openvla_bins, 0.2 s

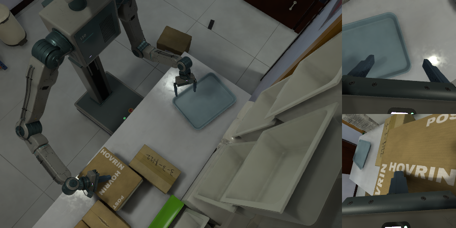R -346 351 1378, 72 -3 69, -25 92 30, 0. L 91 -139 1570, 6 70 71, -96 25 -16, 110. Camera 1614, 7 -34 -94

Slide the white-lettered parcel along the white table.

107 113 132 128 128 128 1 128 128 128 128 128 128 255
